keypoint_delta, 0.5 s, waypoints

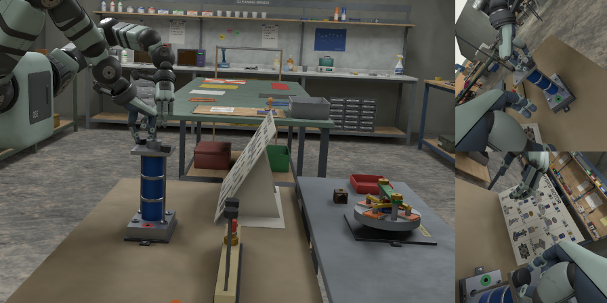R -205 269 1355, 0 100 0, 87 0 49, 8, tips 7 25 103, 14 54 105, 5 38 53, -8 37 47. L -181 251 1540, 0 100 0, -21 0 98, 52, tips 12 -7 105, 20 -71 105, 5 -71 105, -9 -34 55. Base. Camera 502, 1 21 98, 100 -4 0

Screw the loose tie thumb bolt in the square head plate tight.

R500500501507499503492499495t516533483i506468483m500500500r500500500 L500500500499500505501500496t500500500i500499500m500499500r500500500 B500500500
